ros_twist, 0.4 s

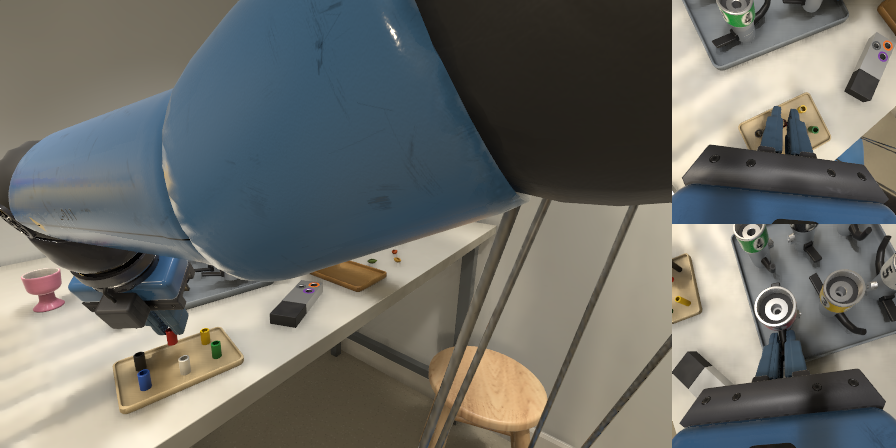R 564 33 47, 11 58 -81, 98 -18 0, 10. L 409 215 55, 44 -33 -83, -59 -80 0, 11. Camera -7 281 275, 75 -61 -25, -63 -78 0

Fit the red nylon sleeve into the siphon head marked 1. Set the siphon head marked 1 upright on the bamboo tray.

right_twist: {linear: {x: -0.081, y: 0.017, z: 0.135}, angular: {x: -0.01, y: 0.00, z: 0.11}}
right_gripper: {position: 0.000}
left_twist: {linear: {x: 0.038, y: -0.069, z: 0.150}, angular: {x: -0.01, y: -0.02, z: -0.52}}
left_gripper: {position: 0.000}
